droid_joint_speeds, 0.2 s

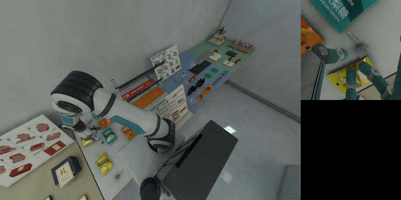R joints -38 41 106 -2 34 -47, 464 312 67, -1 -3 -100, 7 100 -3, 26, tips 0 -22 146, 111 -36 131, 13 17 146, -12 17 146, -113 -37 129. Torso joints 708. Base. Camera -5 140 863, 42 -39 -82, -68 -73 0

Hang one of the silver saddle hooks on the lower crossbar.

[-0.01, 0.02, 0.01, 0.05, -0.06, -0.05, 0.84, 0.000, 0.006, 0.000, 0.000, 0.000, 0.000, -0.007, -0.002, -0.001, 0.001, -0.007, 0.001, 0.000, 0.000, 0.000, 0.000, 0.000, 0.000, 0.00]
